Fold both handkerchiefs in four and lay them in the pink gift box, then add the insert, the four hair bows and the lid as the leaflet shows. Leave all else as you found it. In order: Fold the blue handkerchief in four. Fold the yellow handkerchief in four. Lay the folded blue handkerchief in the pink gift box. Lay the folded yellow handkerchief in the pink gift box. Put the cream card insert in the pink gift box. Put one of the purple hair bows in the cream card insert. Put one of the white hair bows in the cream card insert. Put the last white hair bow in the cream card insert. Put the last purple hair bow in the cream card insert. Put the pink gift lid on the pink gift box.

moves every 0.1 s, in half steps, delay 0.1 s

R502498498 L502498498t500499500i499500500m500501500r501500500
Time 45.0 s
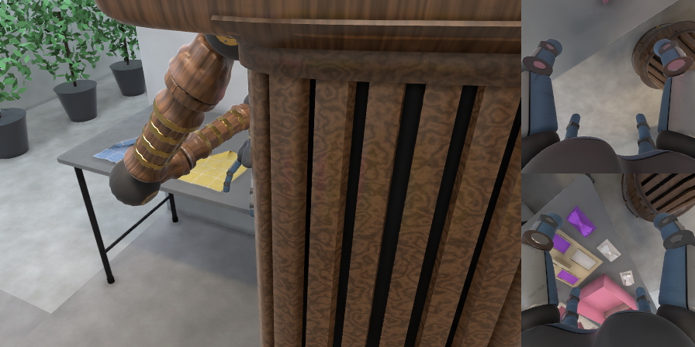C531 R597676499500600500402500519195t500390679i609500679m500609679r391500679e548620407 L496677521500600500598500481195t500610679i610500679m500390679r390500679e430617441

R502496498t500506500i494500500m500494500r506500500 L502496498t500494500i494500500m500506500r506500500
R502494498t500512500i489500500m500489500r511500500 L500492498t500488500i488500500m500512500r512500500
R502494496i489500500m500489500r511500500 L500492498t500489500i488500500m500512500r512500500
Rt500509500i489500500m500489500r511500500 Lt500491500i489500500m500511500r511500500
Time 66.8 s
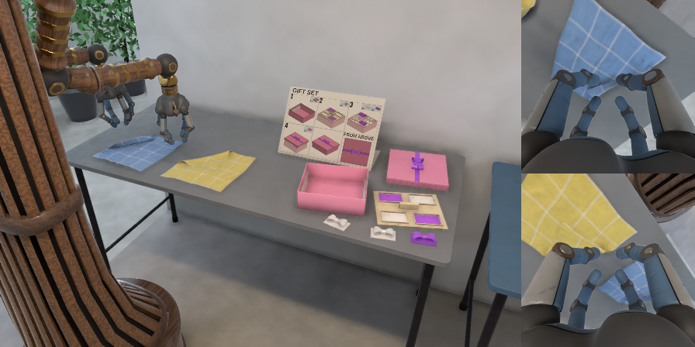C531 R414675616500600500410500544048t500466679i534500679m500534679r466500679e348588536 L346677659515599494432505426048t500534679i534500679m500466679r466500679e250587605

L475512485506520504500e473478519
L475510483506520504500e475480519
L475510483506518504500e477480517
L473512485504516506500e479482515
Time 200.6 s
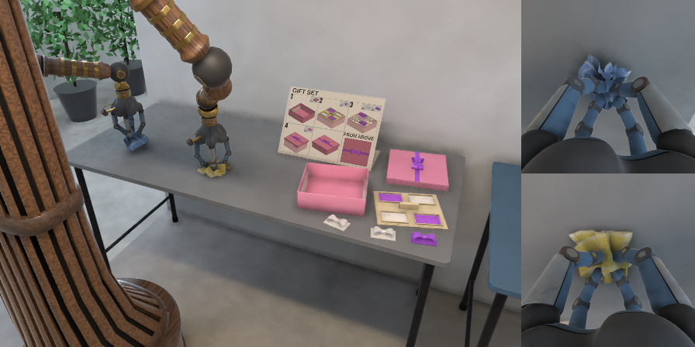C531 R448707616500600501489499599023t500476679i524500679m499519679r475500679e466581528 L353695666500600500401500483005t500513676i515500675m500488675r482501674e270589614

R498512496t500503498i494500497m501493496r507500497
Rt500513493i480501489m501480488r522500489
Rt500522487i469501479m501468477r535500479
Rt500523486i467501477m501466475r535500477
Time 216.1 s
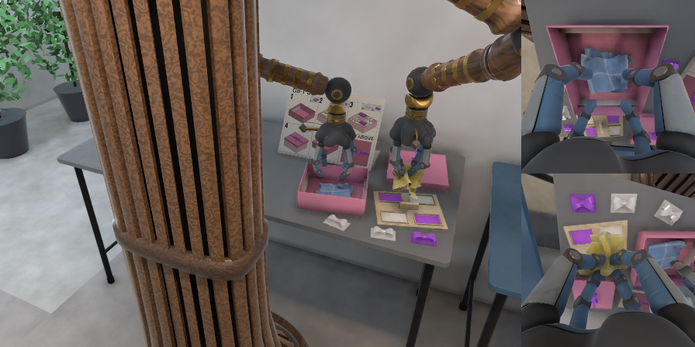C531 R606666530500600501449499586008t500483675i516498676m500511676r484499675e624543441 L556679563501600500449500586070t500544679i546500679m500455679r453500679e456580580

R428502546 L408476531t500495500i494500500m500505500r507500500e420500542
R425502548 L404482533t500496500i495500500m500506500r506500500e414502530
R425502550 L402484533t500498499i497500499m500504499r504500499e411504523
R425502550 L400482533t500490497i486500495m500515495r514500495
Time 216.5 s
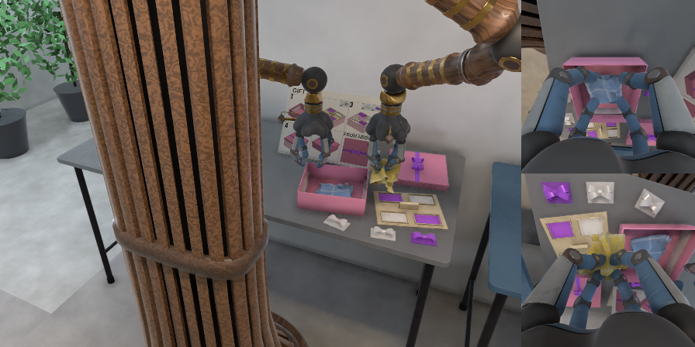C531 R590666541500600500448500586008t500483675i516498676m500511676r484499675e622551452 L536675570501600500449501586055t500537679i539500679m500462679r461500679e435581588

R423504550 L398482535t500499499i498500499m500503499r503500499
R421504552 L396482537t500493498i490500496m500510496r511500496
R421502552 L394482537t500504502i505500503m500493503r495500503
R421502552 L394482537m500494502
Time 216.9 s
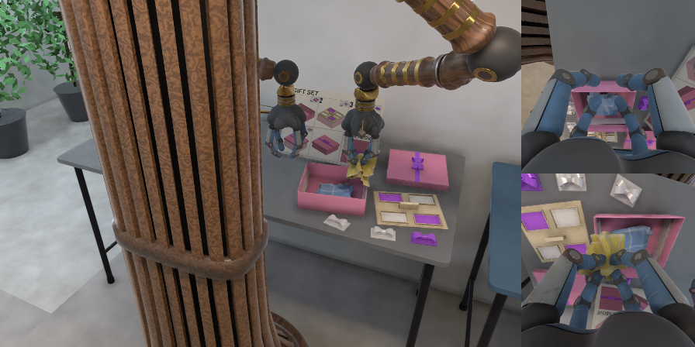C531 R573667552500600500449500586008t500483675i516498676m500511676r484499675e617561465 L514671577501600500449501586041t500532677i531500676m500471676r470500676e412579592

R430502546 L402484533t500505502
R444500535 L423486526i502500501
R465500522 L449490517
R486500509 L476496507
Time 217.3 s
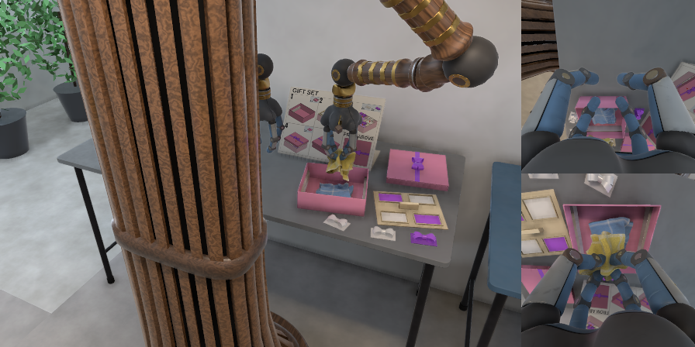C531 R561668561500600500449500586008t500483675i516498676m500511676r484499675e612567475 L497668583501600500449501586053t500537679i537500679m500464679r464500679e396573595

hold
hold
hold
hold
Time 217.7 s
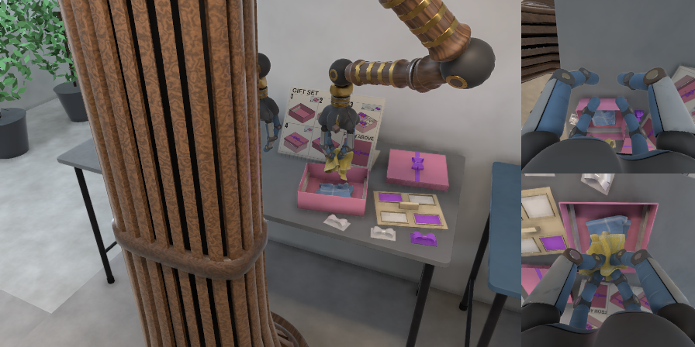C531 R561668561500600501449500586008t500483675i516498676m500511676r484499675e612567475 L496668583500600500449500586054t500537679i537500679m500463679r464500679e395573595

hold
hold
hold
hold
L498498500
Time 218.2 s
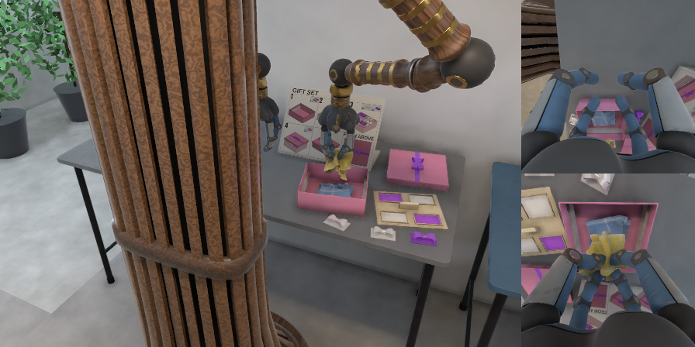C531 R561668561500600501449500586008t500483675i516498676m500511676r484499675e612567475 L496668583500600500449500586054t500537679i537500679m500463679r464500679e396573595

hold
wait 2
R500526494
R503554488
R503572484500502500500
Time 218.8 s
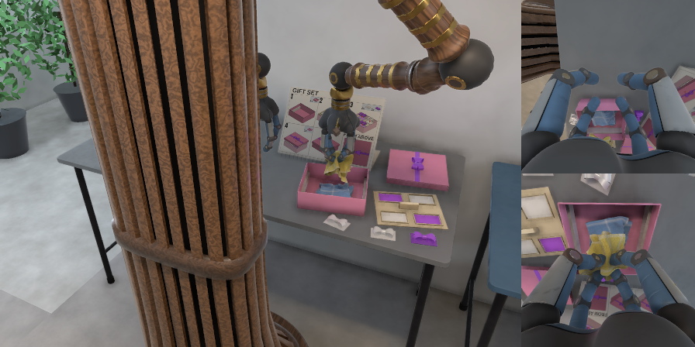C531 R561674560500600500449500586008t500483675i516498676m500511676r484499675e610569475 L496668583500600500449500586054t500537679i537500679m500463679r464500679e395573595

R503580484
R502578492500500500500
R498570500
R494562508
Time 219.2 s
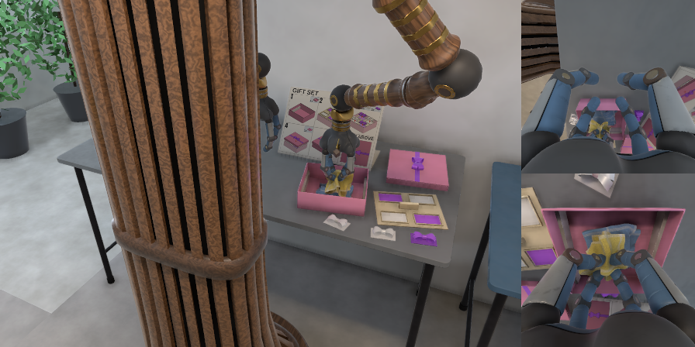C531 R562693559500600500449500586008t500483675i516498676m500511676r484499675e605574476 L496668583500600500449500586054t500537679i537500679m500463679r464500679e395573595

R491556512
R493550510
R496542506t500517489i472502480m500471478r527501482
R498522502t500505495i487502490m500486489r513501491
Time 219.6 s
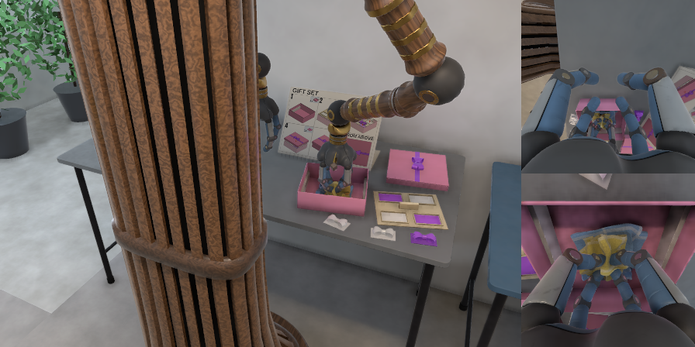C531 R560704561500600500449500586009t500483675i516498676m500511676r484499675e599579480 L496668584500600500449500586054t500537679i537500679m500463679r464500679e395573595

Rt500480502i516502500m500519500r484501501
R500500498t500470503i534502503m500535503r465501504
Rt500462504i540502504m500545504r460501505
Rt500475502i532501503m500535503r465501503
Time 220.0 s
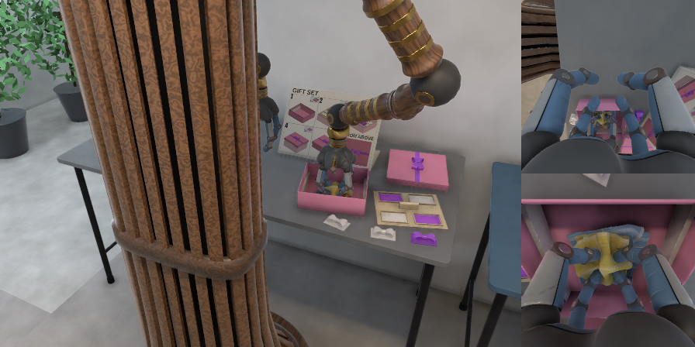C531 R560704561500600500449500586063t500456678i542500678m500538678r459499678e598579480 L496668583500600500449500586054t500537679i537500679m500463679r464500679e395573595

Rt500485501i515500501m500524501r475501501
Rt500492500m500515500r483501500
Rm500512500
Rt500499500i498500500m500503500r496500500
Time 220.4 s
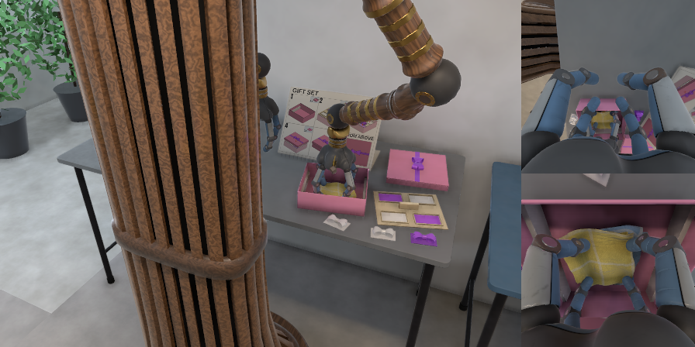C531 R561704561500600500449500586097t500442678i556500679m500559678r437500678e598579480 L496668583500600500449500586054t500537679i537500679m500463679r464500679e395573595

Rt500511498i485500496m500484497r517500497
Rt500521495i471500491m501469492r533500492
Rt500526491i464500486m501461487r541500487
R498498500t500518495i476500492m500474492r527500492
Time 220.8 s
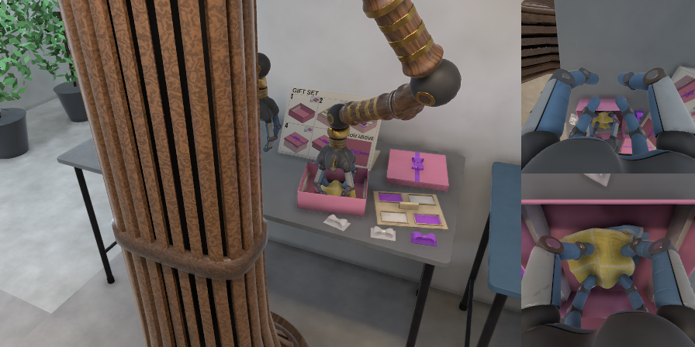C531 R561704561500600500449500586053t500461673i532500671m500534671r464500672e598579480 L496668583500600500449500586054t500537679i537500679m500463679r464500679e395573595

Rt500507500i494500500m500492500r508500500
Rt500498505i507500507m500507507r493500507
Ri510500507m500510507r490500507
R500496498t500497503i508500505m500508505r492500505
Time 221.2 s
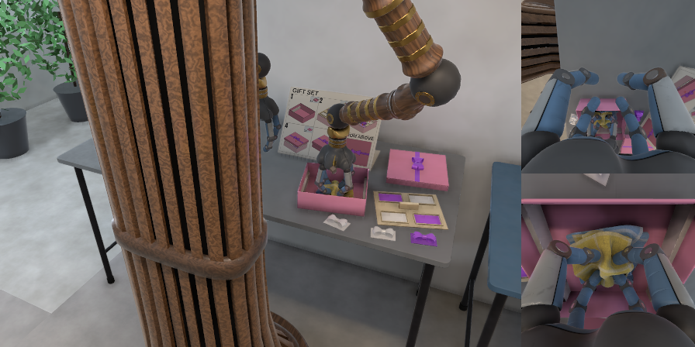C531 R560704561500600500449500586043t500466675i528500673m500529673r469500674e598579480 L496668583500600500449500586054t500537679i537500679m500463679r464500679e395573595

Rt500498502i505500503m500505503r495500503
Rt500498502i504500503m500504503r495500503
Ri504500502m500504502
Rt500499501i503500502
Rm500502501r498500501
Rm500502501r498500501
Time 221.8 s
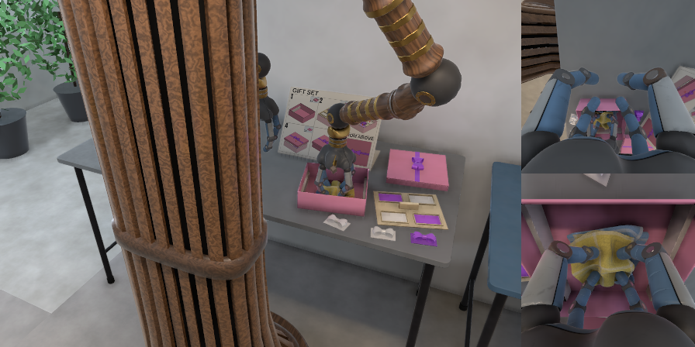C531 R561704561500600500449500586054t500463678i536500678m500537678r462500678e599579480 L496668583500600500449500586054t500537679i537500679m500463679r464500679e395573595

R498498498i501500501
hold
hold
hold
hold
Rt500499501r498500501
hold
hold
Rt500501500r499500500
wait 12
R498496500
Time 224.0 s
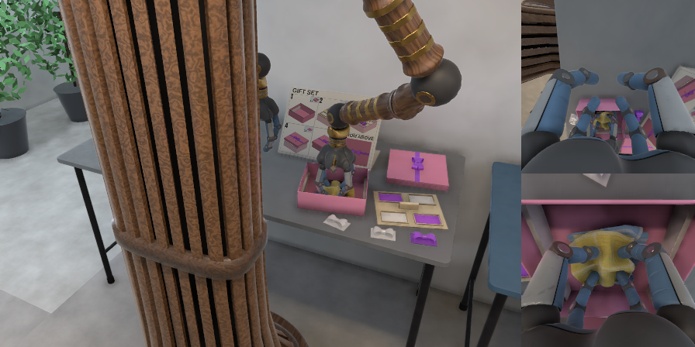C531 R561704561500600500449500586054t500464679i536500679m500537678r460500678e599579480 L496668583500600500449500586054t500537679i537500679m500463679r464500679e395573595

Rt500496500i503500500m500504501r497500500
Rt500487500i512500500m500512501r489500500
R500498498t500481500i519500500m500519500r484500500
Rt500483500i518500500m500517500r485500500
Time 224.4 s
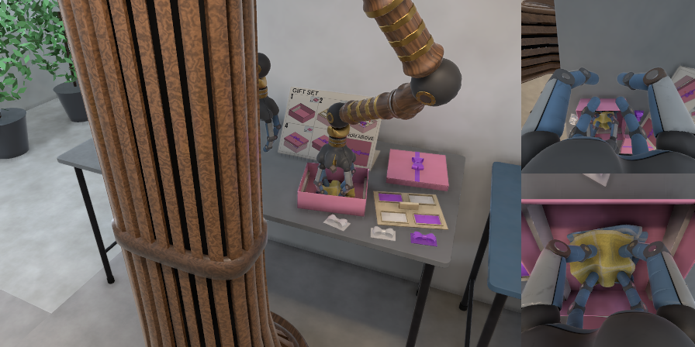C531 R561703561500600500449500586074t500452679i546500679m500546679r452500678e599579480 L496668583500600500449500586054t500537679i537500679m500463679r464500679e395573595

Rm500513500
R498498498t500495500m500509500
Rt500496500
Rm500505500
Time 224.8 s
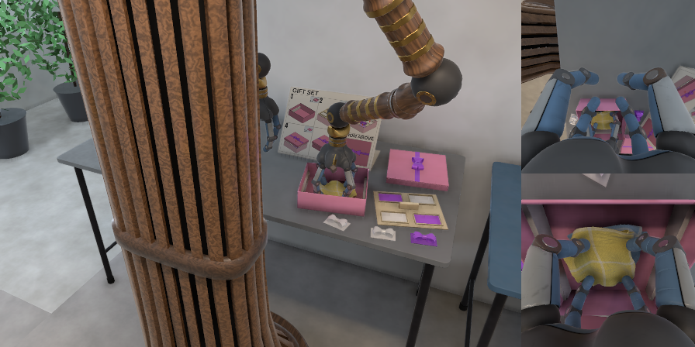C531 R561703561500600500449500586096t500443679i557500679m500558678r443500678e599579480 L496668583500600500449500586054t500537679i537500679m500463679r464500679e395573595

Rm500503501
hold
Ri498500500r501500500
R498496498t500505499i492500498m500491498r508500498
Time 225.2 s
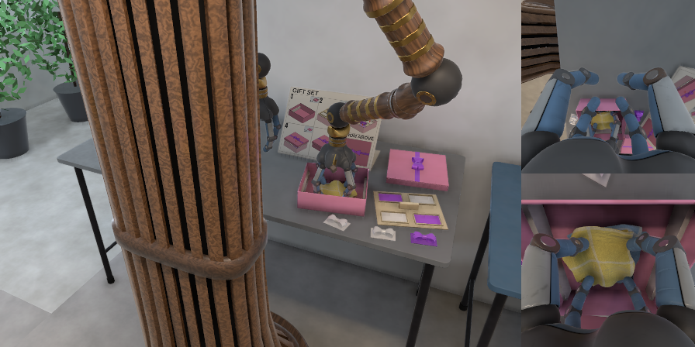C531 R561703561500600500449500586101t500441679i557500679m500561679r443500678e599579480 L496668583500600500449500586054t500537679i537500679m500463679r464500679e395573595

Rt500511498i484500497m500483497r515500497
R500498500t500514497i482500495m500480495r518500495
Rt500509499i489500498m500488498r511500498
Rt500492502i514500503m500510502r487500503
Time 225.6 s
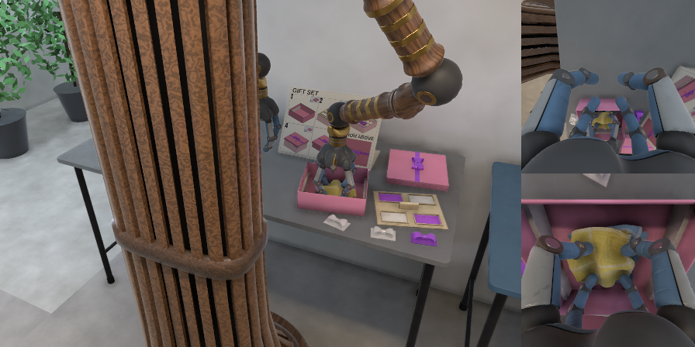C531 R561703561500600500449500586070t500454676i540500675m500543675r460500674e599579480 L496668583500600500449500586054t500537679i537500679m500463679r464500679e395573595

hold
Rt500490502m500513503
hold
Ri502500500
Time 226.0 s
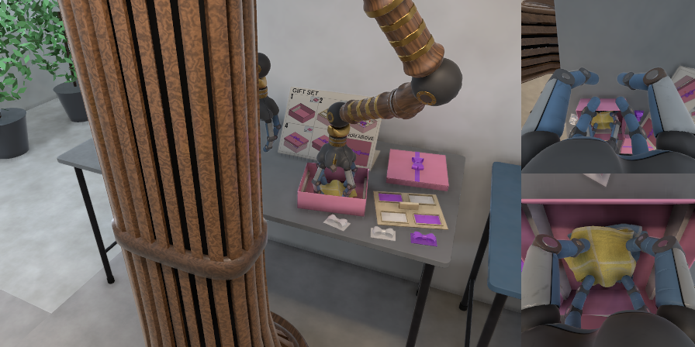C531 R561703561500600500449500586094t500443679i558500679m500557679r443500679e599579480 L496668583500600500449500586054t500537679i537500679m500463679r464500679e395573595

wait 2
R498480498
R498460498t500503500i497500500m500497500r502500500
R500444498t500508500i491500500m500491500r508500500
R498434498t500512500i488500500m500488500r512500500
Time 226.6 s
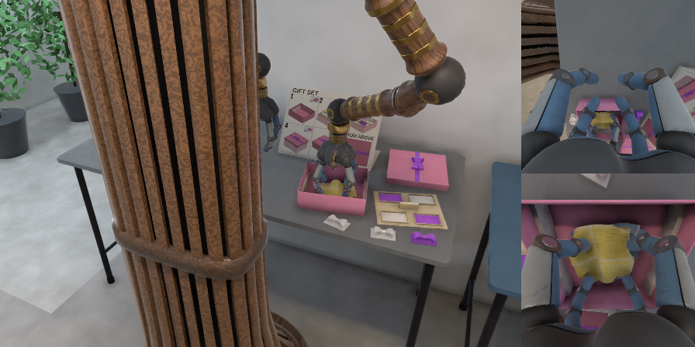C531 R561697561500600500449500586092t500444679i557500679m500556679r444500679e602576478 L496668584500600500449500586054t500537679i537500679m500463679r464500679e395573595

R500420498t500512500i488500500m500488500r511500500
R498412498t500512500i488500500m500488500r512500500
R498424498t500511500i488500500m500488500r512500500
R498444498t500505499i493500498m500493498r507500498
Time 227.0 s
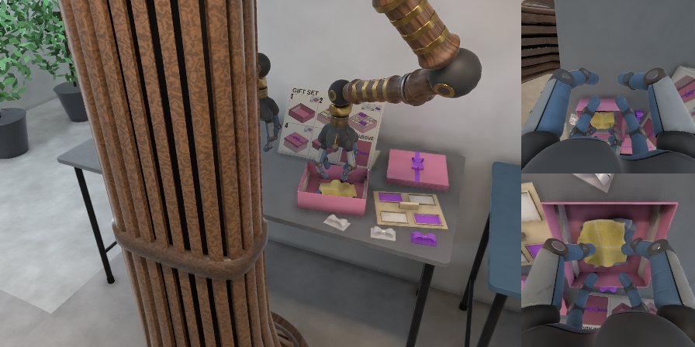C531 R561678561500600501449499586059t500461679i541500679m500540679r459500679e608570475 L496668583500600500449500586054t500537679i537500679m500463679r464500679e395573595

R498470500t500515494i478500491m500478491r521500491
Rt500502500i497500500m500498500r503500500
Rt500505498i493500498m500493498r507500498
Rt500510496i486500494m500485494r514500495
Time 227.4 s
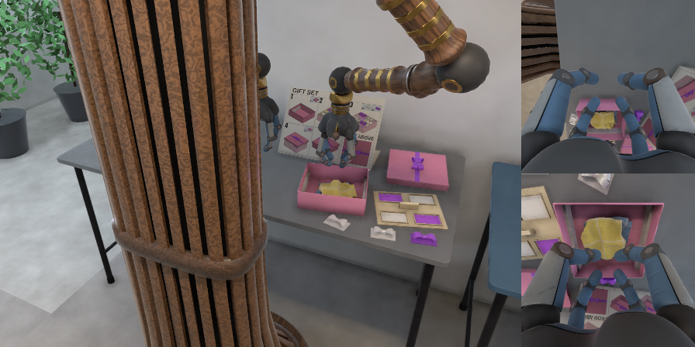C531 R561674561500600500449500586040t500469677i529500676m500529676r471500675e610569475 L496668583500600500449500586054t500537679i537500679m500463679r464500679e395573595

R498498498t500499501i501500501m500501501r498500501
Rt500504499i494500498m500494498r506500498
Rt500490504i514500506m500514506r487500506
Rt500493503i510500504
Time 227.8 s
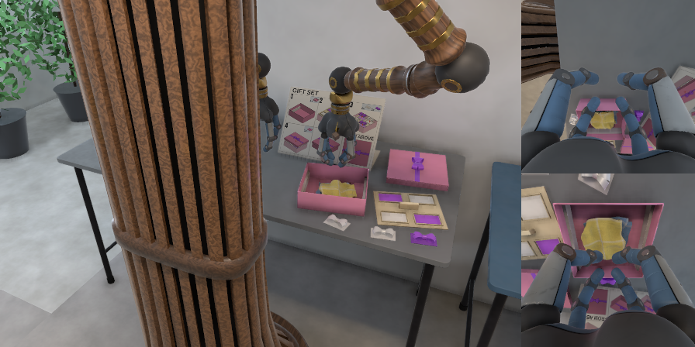C531 R561674561500600500449500586032t500472676i524500674m500524675r475500674e610569475 L496668583500600500449500586054t500537679i537500679m500463679r464500679e395573595

R502500496t500496503i507500504m500507504r494500504
R523502489t500503499i496500499m500495499r504500499
R545506482500498500500t500501501i500500501m500500501r501500501
R568508471500496500500t500506498i491500497m500491497r509500497
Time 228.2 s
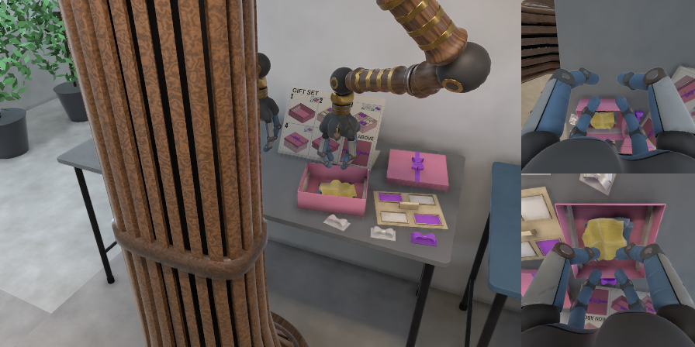C531 R564675559500600500449500586041t500469678i530500678m500529678r470500678e612567473 L496668584500600500449500586054t500537679i537500679m500463679r464500679e395573595

R584510464500494500500t500512495i483500492m500483492r517500492
R590512463t500499501i502500501m500503501r498500501
R592512465500496500500t500495502
R590512465500494500500
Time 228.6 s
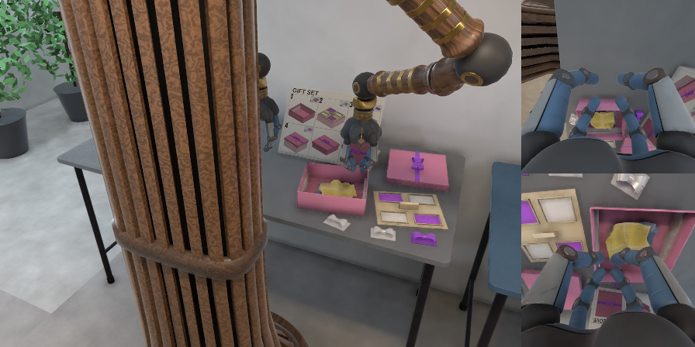C531 R583678552500600500446500584029t500474677i523500675m500522675r477500675e618560464 L496668583500600500449500586054t500537679i537500679m500463679r464500679e395573595

R590512465e523464475
R590512465500496500500
R590510463500496500500
R590510463500496498500
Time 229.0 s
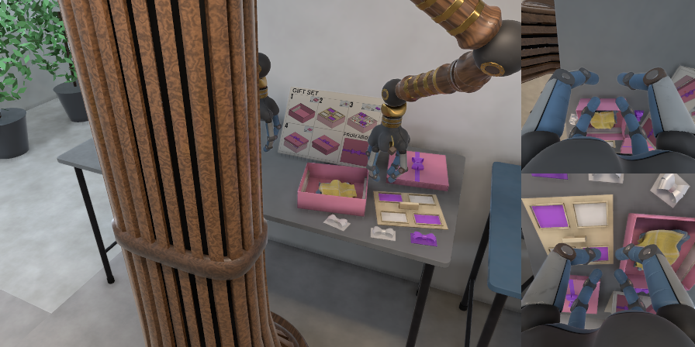C531 R606681544499600500443500582044t500468679i532500679m500532679r469500679e622553458 L496668583500600500449500586054t500537679i537500679m500463679r464500679e395573595

R584512466500496498500
R557522475500496500500
R531528486
R510518495
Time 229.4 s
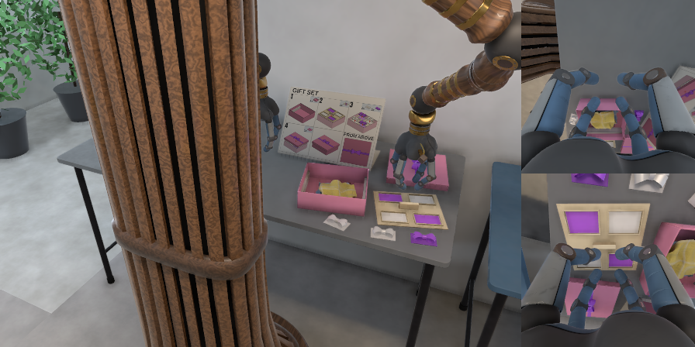C531 R620685538499600500440499580044t500468679i532500679m500532679r469500679e623551456 L496668583500600500449500586054t500537679i537500679m500463679r464500679e395573595

hold
hold
hold
hold
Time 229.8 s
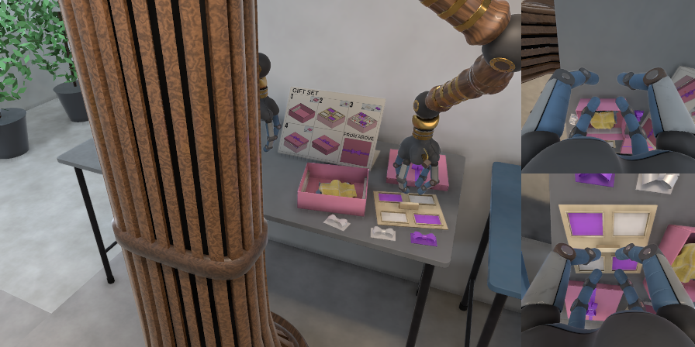C531 R621687538500600500440500580044t500468679i532500679m500532679r469500679e622552456 L496668583500600500449500586054t500537679i537500679m500463679r464500679e395573595

R498524500
R498548500
R496558500 L498500500
R498556498500500498500
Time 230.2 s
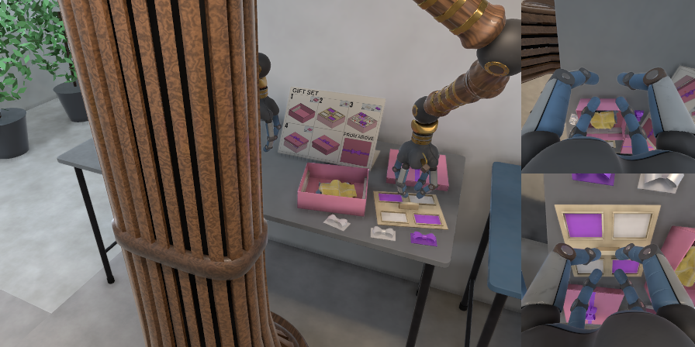C531 R621694538499600500440500580044t500468679i532500679m500532679r469500679e619557459 L496668583500600500449500586054t500537679i537500679m500463679r464500679e395573595

R498548498
R496538498
R498520500
R498504500
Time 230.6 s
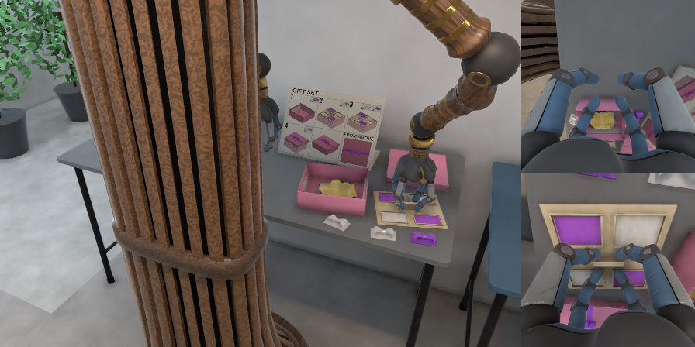C531 R620705538500600500440500580044t500468679i532500679m500532679r469500679e616562462 L496668583500600500449500586054t500537679i537500679m500463679r464500679e395573595

hold
Rt500502500i497500500m500497500r503500500
Rt500508500i492500500m500492500r508500500
R498498498t500511500i488500500m500488500r512500500
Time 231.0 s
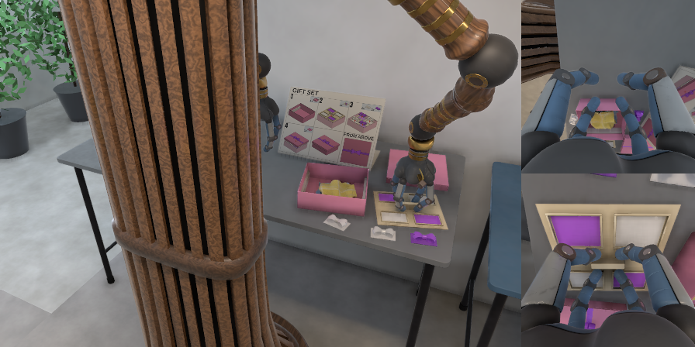C531 R620705538500600500440500580039t500471679i529500679m500529679r471500679e616562462 L496668583500600500449500586054t500537679i537500679m500463679r464500679e395573595

Rt500511500i488500500m500488500r512500500
Rt500506500i494500499m500494499r506500499
Rt500502498i495500497m500495497r505500497
Rt500505496i492500494m500492494r509500494
